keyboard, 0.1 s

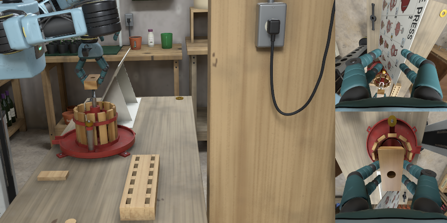R -275 342 1347, 0 100 0, -100 0 1, 37, tips 19 -26 130, 19 27 131, -19 27 131, -19 -26 131. L -265 246 1709, 0 100 0, 99 0 16, 40, tips 18 28 131, 19 -28 131, -19 -28 131, -19 28 131. Base. Camera 596, -1 33 94, 100 3 0

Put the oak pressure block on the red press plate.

R> f5 x15
